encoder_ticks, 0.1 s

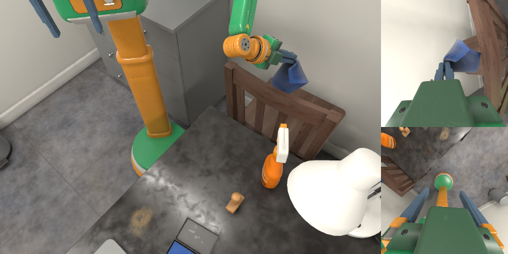R joints 142 -2 -113 62 -34 98 -123, 331 9 1254, 0 0 -100, 0 -100 0, 80. L joints 78 77 -110 94 43 -100 57, 244 535 1016, -29 79 -55, 33 -45 -83, 4. Torso joints 913. Camera 825 238 1576, -56 -3 -83, 8 99 -8
3665,2023,768,2755,1660,3159,652,80,2935,2919,796,3116,2541,912,2698,4,913

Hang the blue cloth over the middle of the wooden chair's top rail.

3667,2024,769,2759,1661,3159,655,80,2929,2917,794,3115,2541,917,2704,0,913
